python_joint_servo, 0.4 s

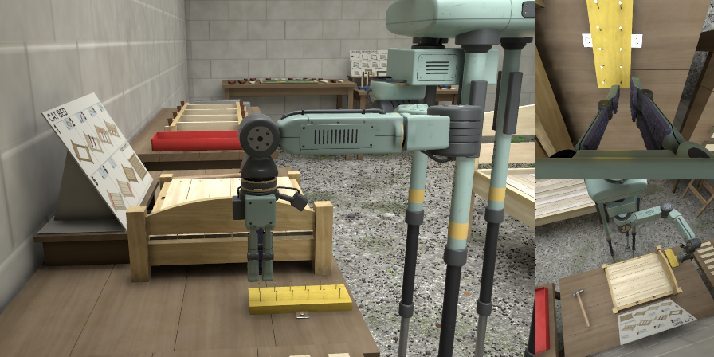R joints -94 96 89 92 -96 -90 1, 596 404 86, 0 0 -100, 0 100 0, 16. Torso joints 590. Base. Camera 645 1261 489, -7 -96 -26, -100 8 -1
arm.servo_j([-1.639, 1.673, 1.559, 1.613, -1.671, -1.579, 0.026])
arm.gripper.move(0.016)
torso.move(0.590)
base.move(0.000, 0.000, 0.000)

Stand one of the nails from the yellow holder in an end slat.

arm.servo_j([-1.631, 1.637, 1.586, 1.626, -1.633, -1.552, 0.007])
